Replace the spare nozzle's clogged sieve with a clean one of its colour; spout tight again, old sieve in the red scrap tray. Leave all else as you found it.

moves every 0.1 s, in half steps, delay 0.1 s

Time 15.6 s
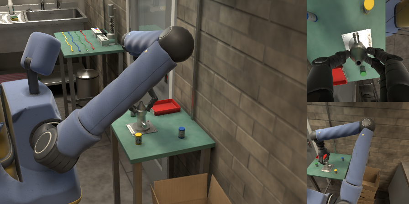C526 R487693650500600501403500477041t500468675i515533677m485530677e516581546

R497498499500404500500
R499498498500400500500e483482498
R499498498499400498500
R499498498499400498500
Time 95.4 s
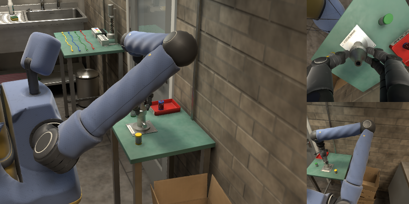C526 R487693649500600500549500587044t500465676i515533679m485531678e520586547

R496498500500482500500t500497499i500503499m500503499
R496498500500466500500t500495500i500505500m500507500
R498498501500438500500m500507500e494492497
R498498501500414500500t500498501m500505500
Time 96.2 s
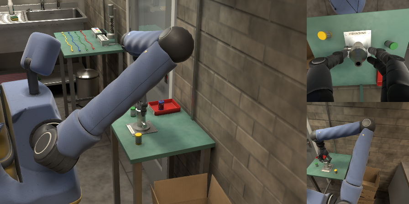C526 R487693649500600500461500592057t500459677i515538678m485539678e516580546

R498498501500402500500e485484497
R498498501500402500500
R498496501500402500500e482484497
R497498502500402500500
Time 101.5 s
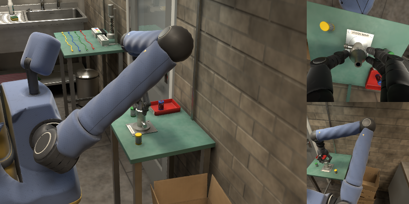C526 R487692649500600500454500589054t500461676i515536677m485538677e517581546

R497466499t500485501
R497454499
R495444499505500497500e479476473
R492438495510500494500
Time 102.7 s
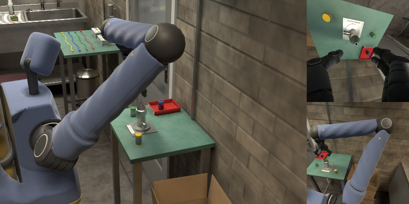C526 R484660644523589538452476585084t500446677i515553678m485553678e507572512

R485458483519500489500e485500439
R486462485514500492500e483498452
R489470490
R491480493503500498500
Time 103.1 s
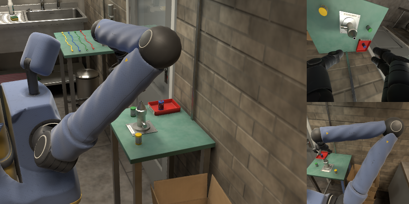C526 R482652640529583548451470582084t500446677i515553678m485553678e503571502

R495490499
R497494499
hold
hold
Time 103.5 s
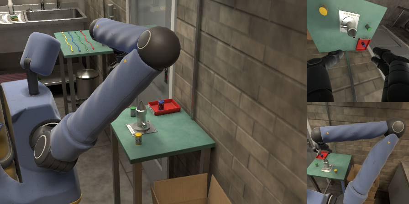C526 R481650640529582549451469581084t500446677i515553678m485553678e503571501

R496500500
hold
hold
hold
hold
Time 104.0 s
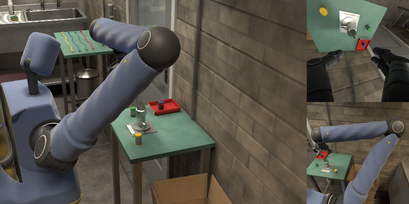C526 R481651640529582549451469581084t500446677i515553678m485553678e503571501

hold
hold
hold
hold
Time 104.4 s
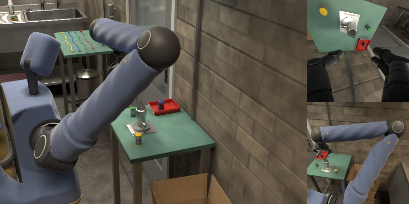C526 R481651640529583549451469581084t500446677i515553678m485553678e503571501

hold
hold
hold
hold
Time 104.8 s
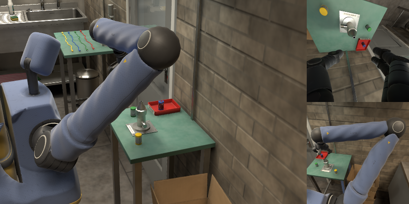C526 R481651640529583549451469581084t500446677i515553678m485553678e503571501

done
